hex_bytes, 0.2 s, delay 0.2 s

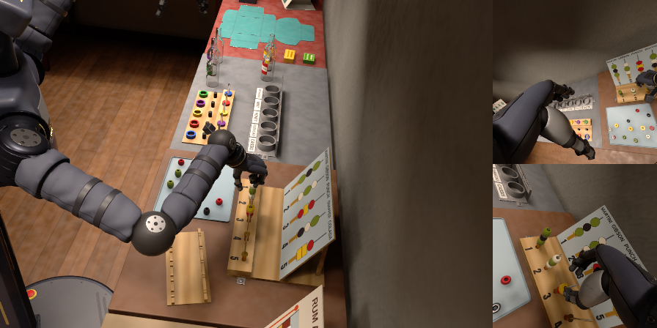R 86 952 1055, 0 100 0, 85 0 53, 31, tips 15 25 124, 24 70 125, 6 71 125, -10 40 66, -21 39 59. L -121 524 1228, 0 100 0, -94 0 -33, 96, tips 15 12 123, 21 -106 124, 4 -106 125, -13 -107 122, -28 -104 102. Base. Camera 1977, 6 64 77, 100 -9 0

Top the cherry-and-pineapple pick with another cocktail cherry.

9667B39B4800800800AE0800800800800800800800800800800800800800800800800800800800800800000800800800800800800800800800800800800800800800800800800
